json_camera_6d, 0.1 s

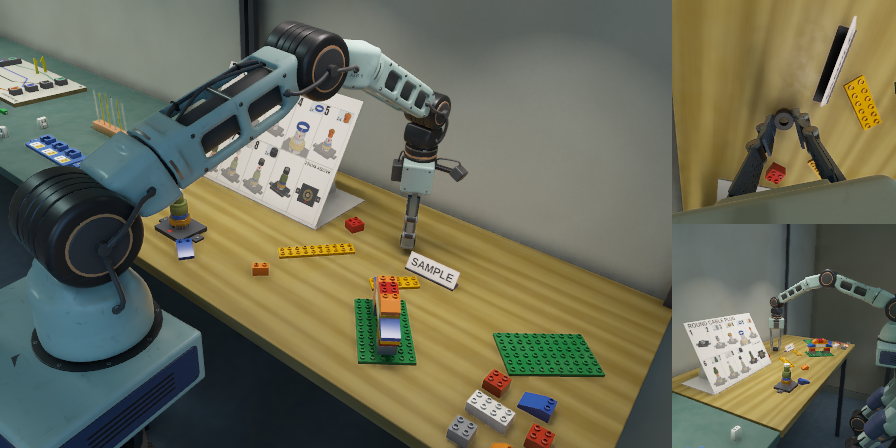R 154 22 1188, -6 85 52, -16 51 -84, 30. Base. Camera 661, 6 -85 -52
{"arm": {"position": [0.154, 0.022, 1.188], "rotation": [0.985, 0.134, -0.110, -0.163, 0.510, -0.844], "gripper": 0.030}, "base": [0.000, 0.000, 0.000]}

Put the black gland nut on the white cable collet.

{"arm": {"position": [0.156, -0.008, 1.169], "rotation": [0.986, 0.131, -0.106, -0.159, 0.511, -0.845], "gripper": 0.024}, "base": [0.000, 0.000, 0.000]}
